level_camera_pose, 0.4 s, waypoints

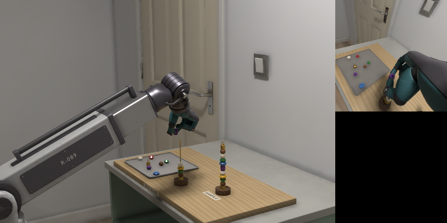R 15 432 1595, -28 94 21, 59 -1 81, 0, tips 18 35 104, 19 59 105, 7 33 77, -8 30 70, -17 31 62. Base. Camera 615, -1 22 98, 100 3 0
R504608649472594521559499581000t500500500i500500500m500500500r500500500l500500500 B500500500

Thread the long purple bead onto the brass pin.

R507609642473594521562500578000t500501499i501496498r500500499l501500500
